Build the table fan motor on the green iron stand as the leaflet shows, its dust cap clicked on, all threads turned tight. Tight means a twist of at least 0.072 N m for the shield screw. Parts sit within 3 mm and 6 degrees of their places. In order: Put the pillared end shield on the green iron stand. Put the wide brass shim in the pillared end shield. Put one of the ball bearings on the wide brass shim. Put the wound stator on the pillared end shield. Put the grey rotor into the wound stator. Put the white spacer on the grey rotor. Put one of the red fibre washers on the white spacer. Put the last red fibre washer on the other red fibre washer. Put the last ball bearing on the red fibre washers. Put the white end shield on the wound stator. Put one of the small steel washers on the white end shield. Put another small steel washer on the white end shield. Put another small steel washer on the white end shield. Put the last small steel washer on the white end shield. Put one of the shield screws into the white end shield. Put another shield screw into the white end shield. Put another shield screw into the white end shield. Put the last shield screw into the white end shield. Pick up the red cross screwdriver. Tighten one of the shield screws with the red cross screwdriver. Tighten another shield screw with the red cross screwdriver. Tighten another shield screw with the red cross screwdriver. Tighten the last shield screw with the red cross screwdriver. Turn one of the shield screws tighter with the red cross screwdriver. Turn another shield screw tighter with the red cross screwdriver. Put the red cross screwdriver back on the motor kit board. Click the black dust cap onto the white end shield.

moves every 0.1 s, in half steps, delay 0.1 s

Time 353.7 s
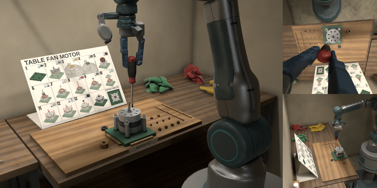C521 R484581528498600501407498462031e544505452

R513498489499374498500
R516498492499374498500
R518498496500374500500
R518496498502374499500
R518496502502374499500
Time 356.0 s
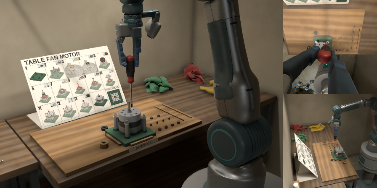C521 R491582531501600500594499534031e545505454

R502508499
R502512499500508500500
R504508492500550500500
R503506486500594500500
R501506480500620500500
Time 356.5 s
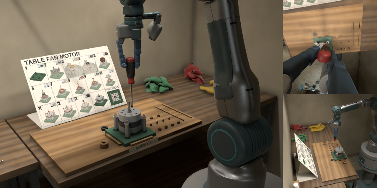C521 R491583531500600499599500514031e544505454

R497506480500626500500
R491504482498628501500
R488504483498628501500
R485504486497628503500
R484504491499626503500
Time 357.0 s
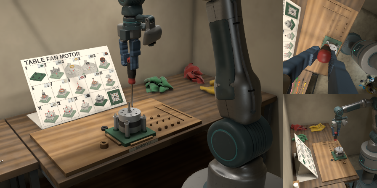C521 R489583527500600500558500418031e545505451

R483504495499626504500
R483504500499628504500
R484504504499628504500
R484504508499628504500
R487504511499626504500
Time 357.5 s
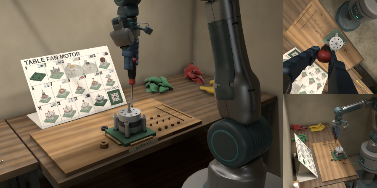C521 R485583526499600500453500411031e544505452

R490504512501626504500
R495504515501628502500
R497504516501628502500
R504504516501628504500
R508504516501626504500
